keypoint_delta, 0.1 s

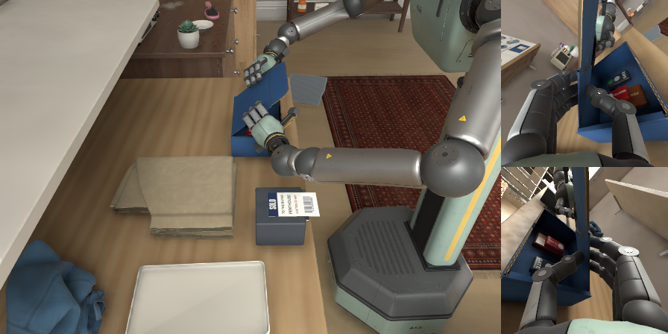R 14 594 1130, -28 5 -96, -61 -78 14, 3, tips 0 -9 141, 23 12 146, 0 12 146, -23 12 146. L 12 594 953, -28 4 96, 62 77 14, 0, tips 0 7 141, 23 -10 145, 0 -11 145, -23 -11 145. Base. Camera 721, -1 64 77, 100 1 0

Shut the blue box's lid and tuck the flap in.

R500500519498497501504504500t500499500i500500499m500500499r500500499 L500501502498496498503503500t500489496i500513494m500512495r500513494 B500500500
